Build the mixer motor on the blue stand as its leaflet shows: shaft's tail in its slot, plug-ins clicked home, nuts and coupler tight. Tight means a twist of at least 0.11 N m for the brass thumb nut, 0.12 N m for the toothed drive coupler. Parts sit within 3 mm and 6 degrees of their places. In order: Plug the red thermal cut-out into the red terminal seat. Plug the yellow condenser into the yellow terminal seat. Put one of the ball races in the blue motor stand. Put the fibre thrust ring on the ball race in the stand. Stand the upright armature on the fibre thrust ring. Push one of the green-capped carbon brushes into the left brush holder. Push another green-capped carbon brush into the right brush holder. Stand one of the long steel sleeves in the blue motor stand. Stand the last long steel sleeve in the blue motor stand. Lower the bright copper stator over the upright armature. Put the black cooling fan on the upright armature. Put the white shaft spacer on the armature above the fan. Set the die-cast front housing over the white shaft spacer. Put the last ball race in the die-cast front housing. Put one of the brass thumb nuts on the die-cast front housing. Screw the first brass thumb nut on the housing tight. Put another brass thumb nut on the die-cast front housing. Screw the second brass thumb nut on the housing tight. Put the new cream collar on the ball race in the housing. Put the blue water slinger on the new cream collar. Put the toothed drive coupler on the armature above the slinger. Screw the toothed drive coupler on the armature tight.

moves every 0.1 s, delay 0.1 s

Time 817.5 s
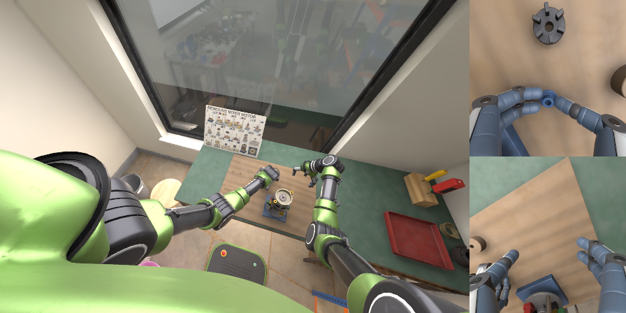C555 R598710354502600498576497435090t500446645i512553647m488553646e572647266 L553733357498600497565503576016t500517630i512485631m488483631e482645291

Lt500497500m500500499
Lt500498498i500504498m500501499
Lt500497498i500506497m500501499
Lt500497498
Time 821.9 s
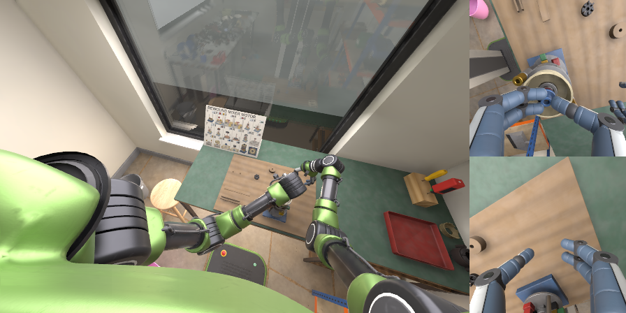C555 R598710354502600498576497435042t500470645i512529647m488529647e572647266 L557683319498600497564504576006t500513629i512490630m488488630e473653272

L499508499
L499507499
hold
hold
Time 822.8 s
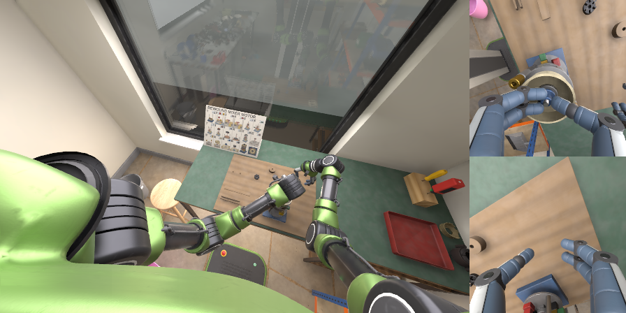C555 R598710354502600498576497435042t500470645i512529647m488529647e572647266 L557686319498600497564504576007t500513629i512490630m488488630e472653272

Lt500503500i500497500m500497500
Lt500503500i500496500m500496500
Li500495500
hold
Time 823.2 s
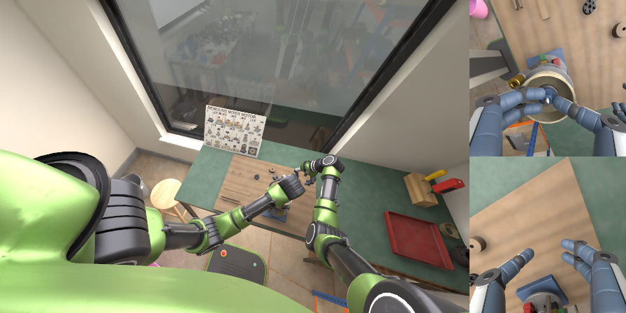C555 R598710354502600498576497435042t500470645i512529647m488529647e572647266 L557686319498600497564504576013t500516629i512487630m488485630e472653272

hold
Lt500501500
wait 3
L498497500
L498493500
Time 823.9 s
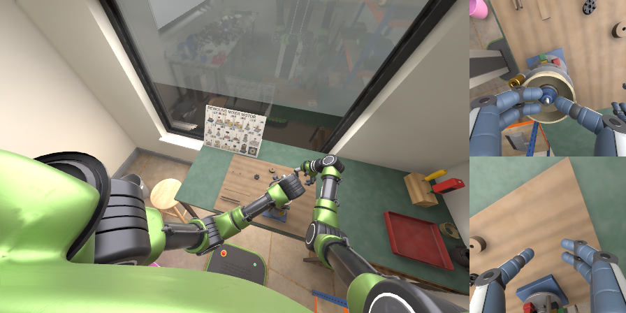C555 R598710354502600498576497435042t500470645i512529647m488529647e572647266 L557686319498600497564504576016t500518629i512484630m488484630e472653272

L499486499
L499480499
L499480499
L499486499
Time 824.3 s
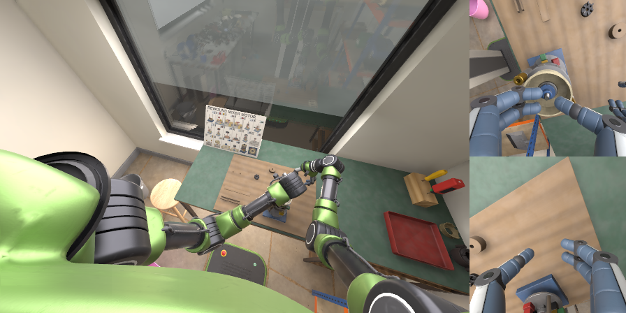C555 R598710354502600498576497435042t500470645i512529647m488529647e572647266 L557681319498600497564503576016t500518629i512484630m488484630e473653272

hold
hold
hold
hold
R487496502 L489491498
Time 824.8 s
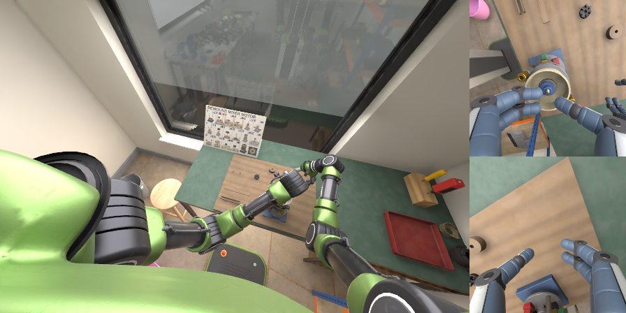C555 R598710354502600498576497435042t500470645i512529647m488529647e572647266 L557679319498600497564504576016t500518629i512484630m488484630e474653273

R474494505 L477481496
R456494510 L461473493
R443497512 L447472491
R435499514 L437479489500501500500
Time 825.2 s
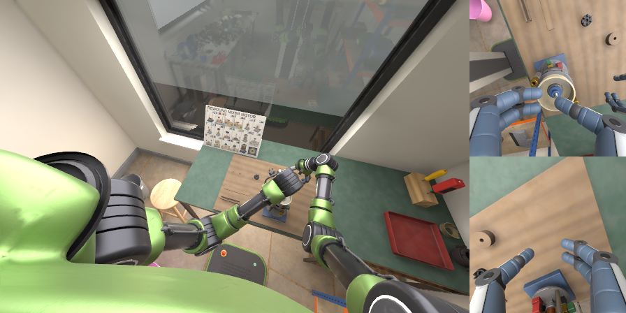C555 R588708357502600498576497435042t500470645i512529647m488529647e569647266 L549673318498600498564503576016t500518629i512484630m488484630e470654272

R433502515 L433488488
R433504515 L432502488
R434506515 L435514488
R434508515 L441525489
